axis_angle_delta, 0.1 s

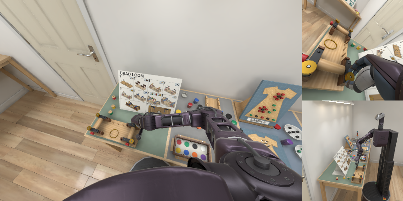R 365 42 88, -1 0 -100, 74 67 0, 19, tips 12 24 104, 20 54 106, 5 55 105, -8 35 48, -18 34 43. Base. Head -8 55. Camera 122 -12 698, 57 -8 -82, -14 -99 0

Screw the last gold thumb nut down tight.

position: 0.0 0.0 0.1; rotation: 0.00 0.00 -1.00 14.0; gripper: 0.4; thumb: 0.3 1.4 -0.4; index: -0.2 -0.9 -0.2; middle: 0.0 -0.5 -0.2; ring: -0.1 0.1 -0.1; little: 0.0 0.1 0.0
base: 0.0 0.0 0.0
head: -0.2 -0.1
